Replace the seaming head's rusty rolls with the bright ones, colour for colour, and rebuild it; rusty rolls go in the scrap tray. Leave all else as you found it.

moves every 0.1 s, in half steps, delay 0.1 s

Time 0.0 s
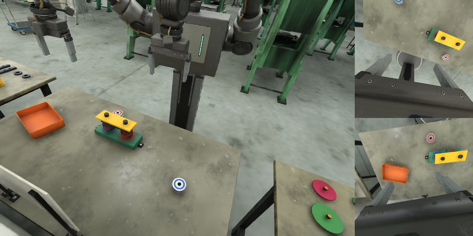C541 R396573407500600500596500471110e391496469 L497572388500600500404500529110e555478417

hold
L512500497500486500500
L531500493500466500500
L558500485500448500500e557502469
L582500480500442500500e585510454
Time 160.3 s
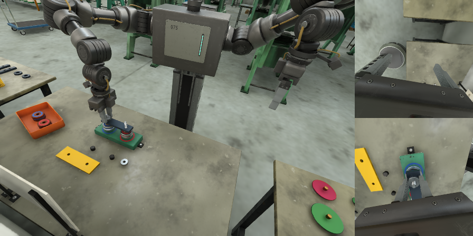C541 R433632392500600500538500593027e395539431 L586572365500600500446500416110e631496408

hold
hold
hold
R500500500500508500516
hold
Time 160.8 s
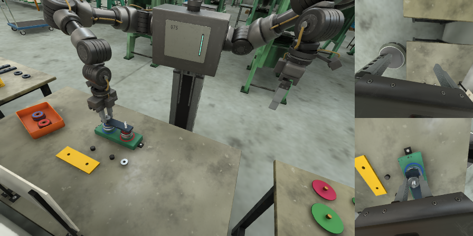C541 R433632392500600500545500589027e395539431 L586572365500600500446500416110e631496408

hold
R500500500
R500492500
R500480500
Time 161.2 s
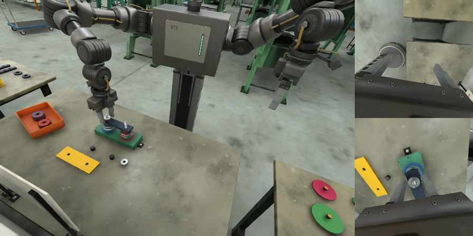C541 R433632392500600500548500588043e394539431 L586572365500600500446500416110e631496408

R500464500
R500452500
R505452490500486500506e512462501
R519466472500462500500
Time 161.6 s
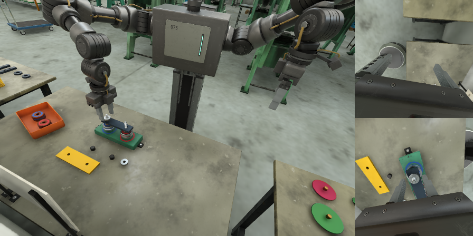C541 R433627391500600500548500588043e394536432 L586572365500600500446500416110e631496408

R535490447500438500500
R549514422500418500500
R559534409500408500500
R564544402500404500500e607518430
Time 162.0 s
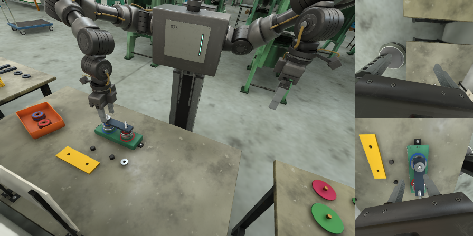C541 R439623383500600500515500599049e403532427 L586572365500600500446500416110e631496408

R563552404500404500500e615524434
R561556403498402500500e622532439
R557558411498412500500
R552560419498430500500
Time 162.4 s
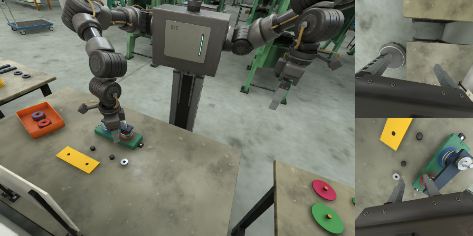C541 R451633364500600501453499588049e424537414 L586572365500600500446500416110e631496408

R540556435498454500500e587568468
R526548456e558564479
R512534477498494500500e533548491
R505520490
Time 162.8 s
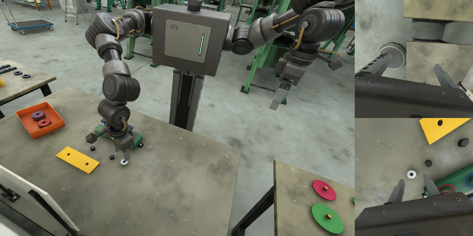C541 R458642352500600501426500568049e442548407 L586572365500600500446500416110e631496408

R500504498
hold
hold
R500520500
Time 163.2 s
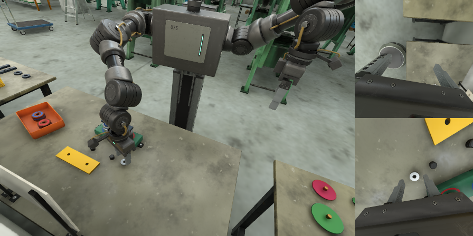C541 R459645350500600500426500567049e444551407 L586572365500600500446500416110e631496408

R498540502
R498548502e506544499
R498536500e504538502
R500520500
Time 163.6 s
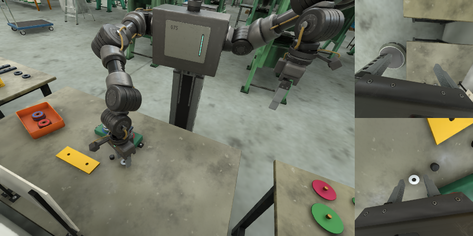C541 R459651350500600500426500567049e445556406 L586572365500600500446500416110e631496408

hold
hold
R500500500500500500460
R500500500500500500460
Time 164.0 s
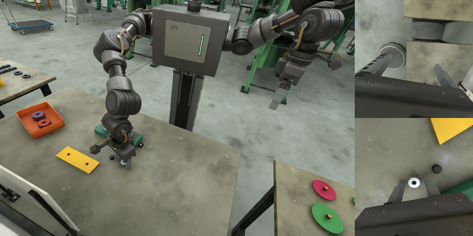C541 R459653350500600500426500567049e445559406 L586572365500600500446500416110e631496408

R500500500500500500460
R500500500500500500465
hold
hold
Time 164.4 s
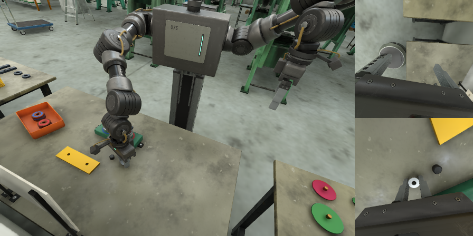C541 R459654350500600500426500567025e445559406 L586572365500600500446500416110e631496408

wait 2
R500480500
R500460502500494500500
R500446504500468500500
R499448510500438500500
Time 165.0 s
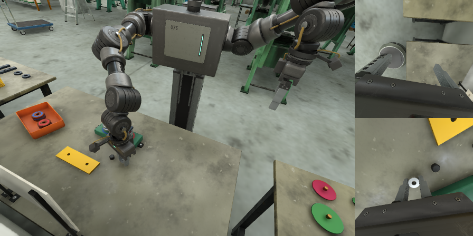C541 R459649350500600500424500565025e444557406 L586572365500600500446500416110e631496408

R497448516500410500500e471440507
R496446524500392500500e469436511
R495450532500384500500e462440515
R497452536500380500500e464440517
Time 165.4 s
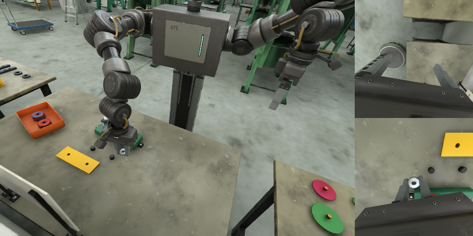C541 R459639354500600500401500510025e440546408 L586572365500600500446500416110e631496408

R498456542500380500500e462446519
R496456542500382500500e466444521
R494460546500382500500e464448523
R496462546502382500500e468454523
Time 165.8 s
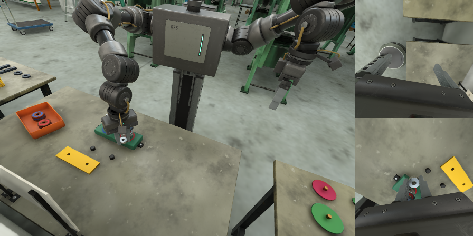C541 R458631361500600499423499437025e433535411 L586572365500600500446500416110e631496408

R496466548502380500500
R495468550502380500500e472458523
R495472550500380500500e470460525
R496476548500382500500
